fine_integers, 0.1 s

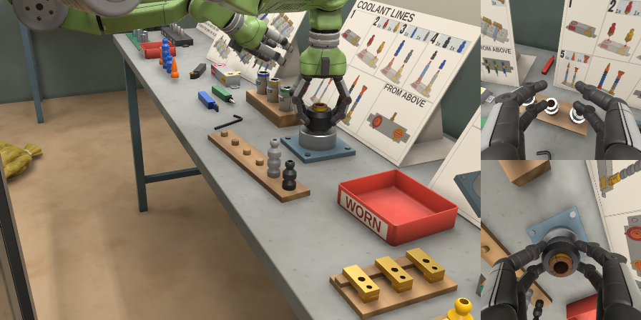R 566 2 75, 0 0 -100, 92 -38 0, 40, tips 19 -28 146, 18 29 146, -18 28 146, -18 -27 146. L 562 218 159, 79 23 -57, 29 -96 0, 42, tips 18 29 146, 18 -29 147, -18 -29 147, -18 29 147. Base. Camera 63 -880 456, 31 84 -43, 94 -35 0
56554,213,7473,26091,17473,49,4032,1930,-2774,14557,1842,2858,14595,-1842,2759,14573,-1842,-2739,14569,56174,21776,15928,-26421,-3854,-13864,4191,1842,2898,14641,1842,-2892,14654,-1842,-2890,14655,-1842,2889,14654,0,0,0

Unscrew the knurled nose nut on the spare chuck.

56510,220,7272,26332,17112,31,4117,1931,-2878,14560,1842,2969,14595,-1842,2869,14573,-1842,-2847,14569,56216,21796,15901,-26424,-3855,-13861,4216,1842,2918,14646,1842,-2922,14661,-1842,-2924,14661,-1842,2924,14661,7,-5,-1
